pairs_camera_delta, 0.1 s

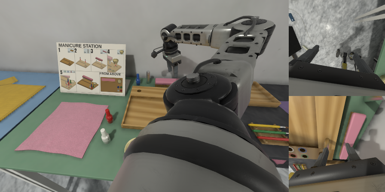R 160 -134 655, 24 69 68, -31 -61 73, 55. L -524 319 6, 0 76 64, 41 -59 70, 110. Base. Head -66 40. Camera 1245, 0 -76 -64

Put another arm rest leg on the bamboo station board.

R: position x=-36 y=-22 z=+20 rotation rx=+0.0 ry=-6.9 rz=-5.8 | L: position x=+0 y=+0 z=+0 | base forward=+0 left=+0 turn_left=+0.0
